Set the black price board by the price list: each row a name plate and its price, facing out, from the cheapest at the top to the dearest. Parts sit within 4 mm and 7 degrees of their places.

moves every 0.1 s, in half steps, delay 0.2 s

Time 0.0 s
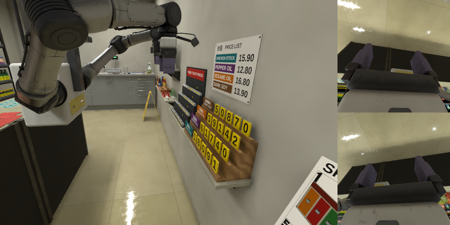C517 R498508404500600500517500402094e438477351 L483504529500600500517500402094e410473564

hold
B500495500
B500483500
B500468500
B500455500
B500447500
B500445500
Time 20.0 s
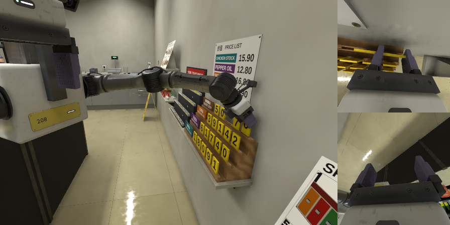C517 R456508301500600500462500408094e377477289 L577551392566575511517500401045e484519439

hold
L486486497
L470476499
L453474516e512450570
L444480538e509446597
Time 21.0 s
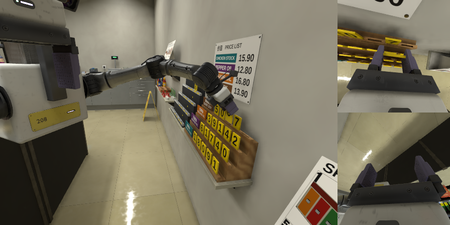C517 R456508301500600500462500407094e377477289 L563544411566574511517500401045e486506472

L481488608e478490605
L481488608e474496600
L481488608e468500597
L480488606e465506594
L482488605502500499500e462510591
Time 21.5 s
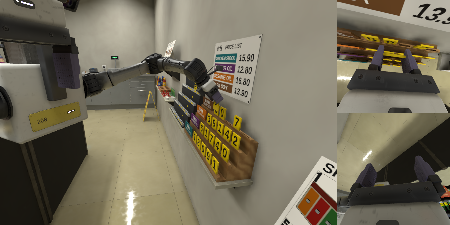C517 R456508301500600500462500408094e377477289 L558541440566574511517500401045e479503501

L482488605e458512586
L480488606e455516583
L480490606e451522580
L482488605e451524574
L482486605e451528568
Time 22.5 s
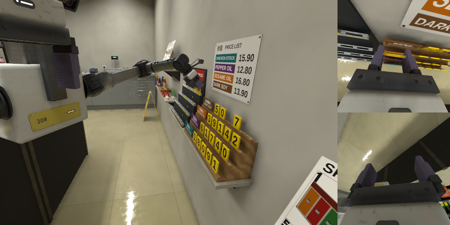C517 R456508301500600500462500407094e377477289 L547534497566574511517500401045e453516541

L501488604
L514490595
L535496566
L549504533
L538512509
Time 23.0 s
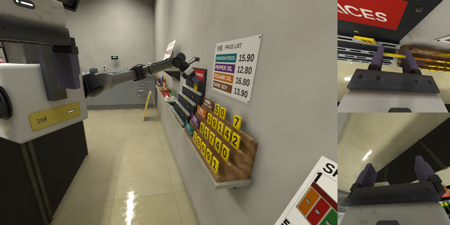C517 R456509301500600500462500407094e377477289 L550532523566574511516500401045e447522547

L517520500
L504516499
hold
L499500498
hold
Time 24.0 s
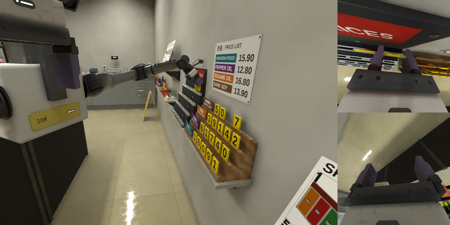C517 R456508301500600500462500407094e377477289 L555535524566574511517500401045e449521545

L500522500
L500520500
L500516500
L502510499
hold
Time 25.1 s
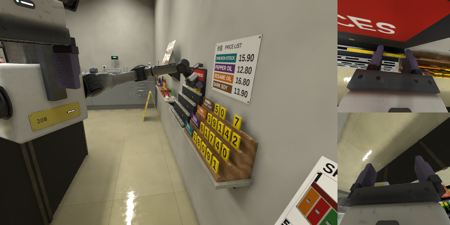C517 R456508301500600500462500408094e377477289 L555541524566574511517500401055e449523546

hold
hold
hold
L486484497
L469468490
L459466471
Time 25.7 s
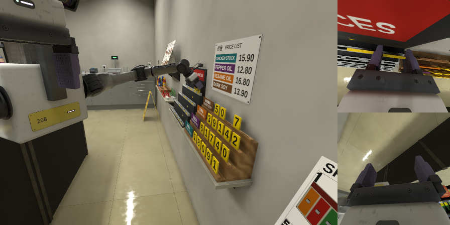C517 R456508301500600500462500408094e377477289 L554541524566574511517500401050e448523546

L458478445
L470500420e506486493
L485526403
L493536396
L497542394
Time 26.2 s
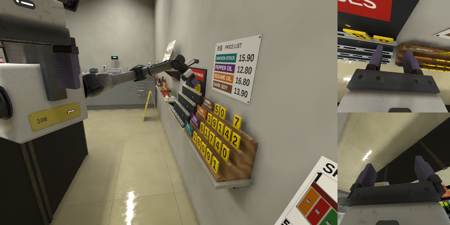C517 R456509301500600500462500408094e377477289 L545536510566574512517500401050e448521546

L502542397
L506542397e552474451
L511542398e553470443
L511544400
L511546400
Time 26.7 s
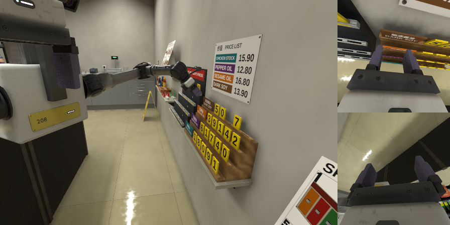C517 R456508301500600500462500407094e377477289 L545547482566574512517500401050e461515534

L512544401
L514540411
L515536426e539492438
L516532451
L516526475
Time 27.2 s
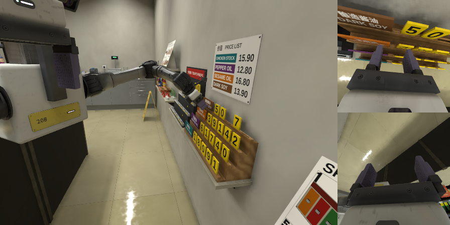C517 R456508301500600500462500408094e377477289 L549559456566574512517500401050e474512516

L509518490
L503504497
hold
hold
hold
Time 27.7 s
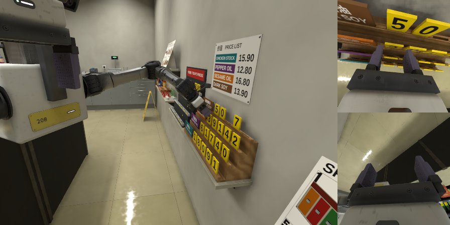C517 R456508301500600500462500407094e377477289 L552564451566574512517500401050e477513512

hold
L514514503
L526528505499500503500
L526530505
L520520501500500500500
L511514502
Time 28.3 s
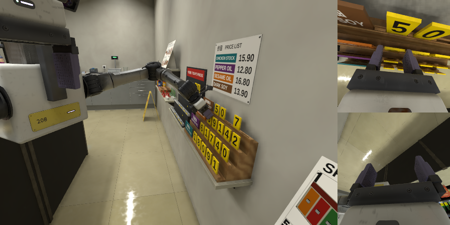C517 R456508301500600500462500408094e377477289 L556568452565575511517500401050e478515511

L507508502
hold
L502502499
L500502500500500500488
L500500500
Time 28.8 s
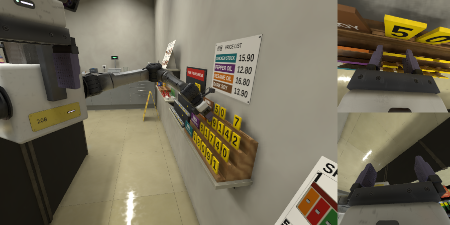C517 R456508301500600500462500407094e377477289 L558570452565575511517500401050e479516509

hold
hold
hold
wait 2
L500492500500500500490
L500482500
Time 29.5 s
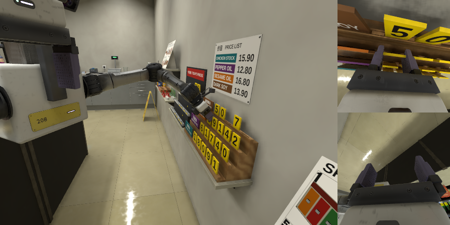C517 R456508301500600500462500407094e377477289 L558570452565575511517500401045e479516509

L500474500
L500472500
L500480500
hold
hold
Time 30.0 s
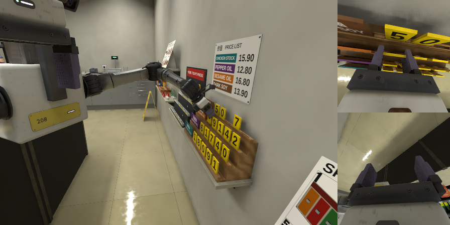C517 R456508301500600500462500407094e377477289 L558564452565575511517500401045e478515510

hold
hold
L486488497e495488504
L470476499e490482512
L451474512e479486534
L440482533e467496555
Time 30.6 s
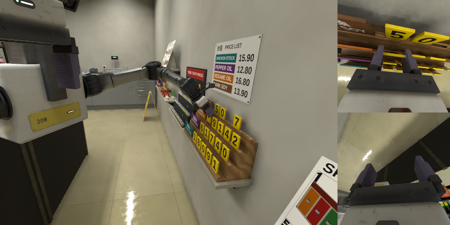C517 R456508301500600500462500408094e377477289 L554562451566575511517500401045e477512511

L447488565e457510572
L462490591e446518583
L473490604e439524583
L476488605e435528578
L477490603e433532572
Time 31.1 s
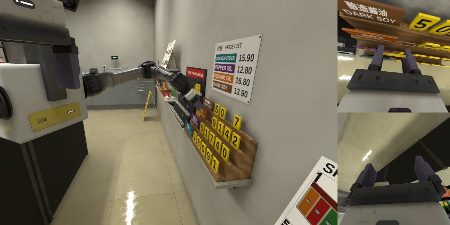C517 R456508301500600500462500407094e377477289 L542558470566575511517500401045e464515531

L477492603
L479490604
L482490605
L484490604
L484490604
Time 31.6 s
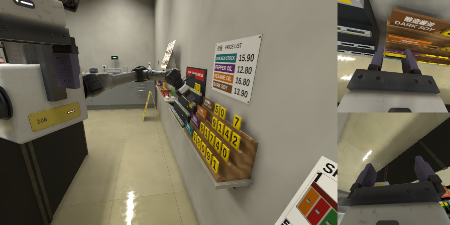C517 R456508301500600500462500408094e377477289 L536555498565575511517500401045e446526548

L486490606
L488490605
L488488605
L486488606
L486490606e464534512
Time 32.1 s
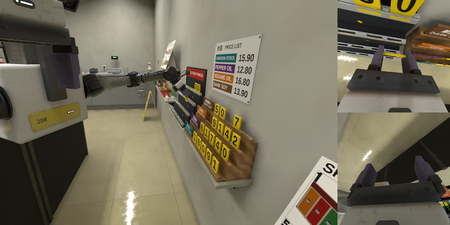C517 R456508301500600500462500408094e377477289 L533552526565575511517500401045e431537556

L490490604e471534507
L501490600
L516492592
L535500564
L548502531
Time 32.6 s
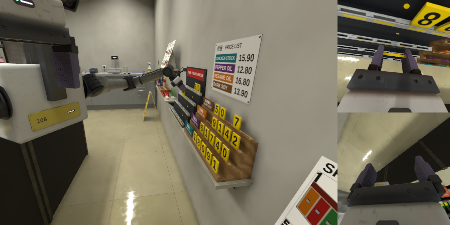C517 R456508301500600500462500408094e377477289 L532550554565575511517500401045e425542558

L537512507
L517520500
L502516499
hold
hold
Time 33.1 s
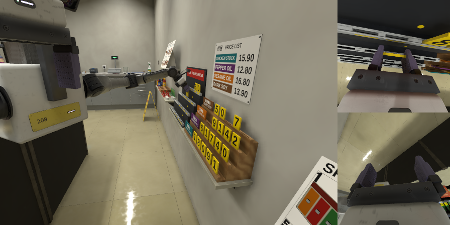C517 R456508301500600500462500408094e377477289 L539553558565575511517500401045e429538556

hold
L501508497
L501516497
L501520497
L499522498
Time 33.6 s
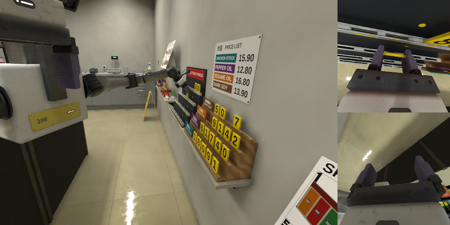C517 R456508301500600500462500407094e377477289 L539555558566575511517500401045e429538556

L500520500
L500518500
hold
hold
hold
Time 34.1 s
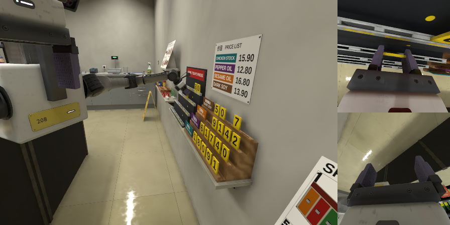C517 R456508301500600500462500407094e377477289 L539559558566575511517500401045e428539557

L500500500500500500510
L500500500500500500505
hold
hold
hold
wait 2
